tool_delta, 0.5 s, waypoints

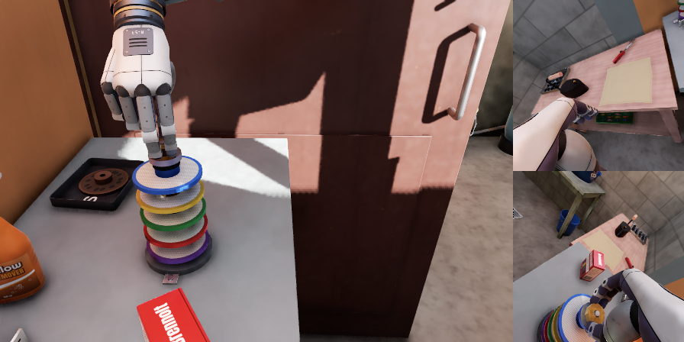R -121 222 441, 1 100 -2, 13 -2 -99, 23, tips 14 27 124, 24 64 125, 7 67 125, -10 41 57, -22 41 52. L 246 194 -19, 0 100 0, 85 0 53, 96, tips 15 12 123, 21 -106 124, 4 -106 125, -13 -107 122, -28 -104 102. Base. Camera 410, -1 52 85, 100 1 0

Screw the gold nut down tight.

R500500500499497605485t506529490i498487496m500485494r499503498l500500500 L500500500500500500500 B500500500
